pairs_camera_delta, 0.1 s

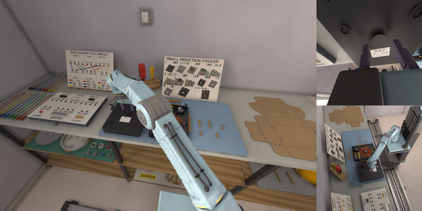R -211 14 752, 0 74 67, 99 11 -12, 49. Base. Camera 599, 0 -74 -67

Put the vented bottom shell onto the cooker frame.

position x=+2 y=+14 z=+11 rotation rx=+0.0 ry=+0.0 rz=+0.0
